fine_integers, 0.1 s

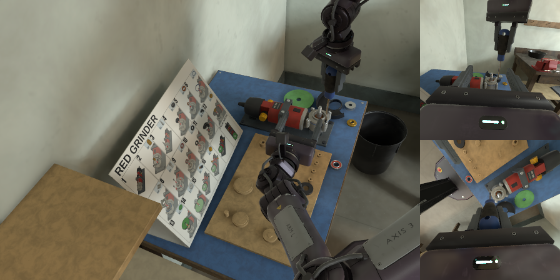R 371 -175 227, -3 -3 -100, 89 -46 -1, 33. L 413 -54 192, 0 -100 1, -100 0 0, 75. Base. Camera 269 607 898, 36 -55 -75, -90 -43 -12
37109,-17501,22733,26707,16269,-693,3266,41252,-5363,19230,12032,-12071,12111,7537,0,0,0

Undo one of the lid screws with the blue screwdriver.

37035,-17461,22671,30083,8968,-743,37,41209,-5345,19192,12032,-12070,12106,7537,-2,-8,-1
